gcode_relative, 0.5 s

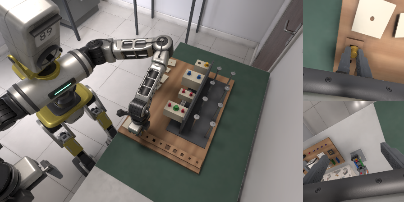R 420 -240 370, 0 0 -100, 0 100 0, 110. L 382 143 53, 0 0 -100, -24 97 0, 13. Base. Camera 671 -102 877, -37 41 -83, 74 67 0

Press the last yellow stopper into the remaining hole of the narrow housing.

T2 G91 G1 X-11.1 Y94.1 Z64.2 A0.0 B0.0 C0.0 S0.2
